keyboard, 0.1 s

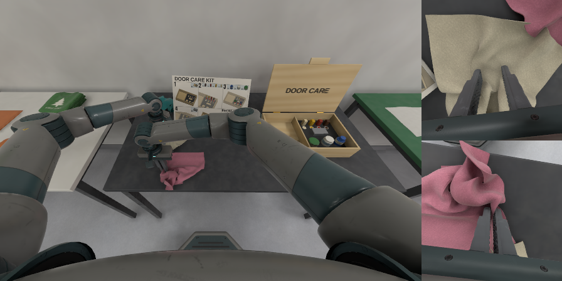R -226 662 344, 0 100 1, -100 0 0, 7. L -256 668 528, 0 100 0, -43 0 -91, 36. Base. Head 0 52. Camera 682, 0 79 62, 100 0 0

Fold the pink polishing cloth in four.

R> r1 s2 x1 L> x1
